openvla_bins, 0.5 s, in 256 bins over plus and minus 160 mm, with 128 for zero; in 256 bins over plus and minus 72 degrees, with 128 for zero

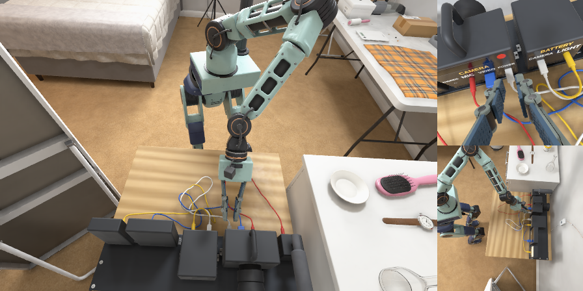R 37 213 652, -7 97 24, -100 -7 -2, 20. Camera 735, 6 -61 -79

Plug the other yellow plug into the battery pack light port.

123 37 114 128 128 128 111
